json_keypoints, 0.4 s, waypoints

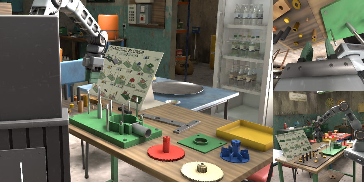R 393 -246 160, -6 16 -98, -94 -34 1, 38. Base. Camera -1087 -108 474, 95 -22 -24, -22 -97 1
{"arm": {"points": [400.7, -265.6, 278.6, 420.4, -236.5, 160.3, 365.5, -256.1, 160.6]}, "base": [0.0, 0.0, 0.000]}

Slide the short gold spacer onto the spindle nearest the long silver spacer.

{"arm": {"points": [484.7, -226.3, 224.9, 510.4, -214.0, 104.7, 456.9, -237.2, 105.0]}}
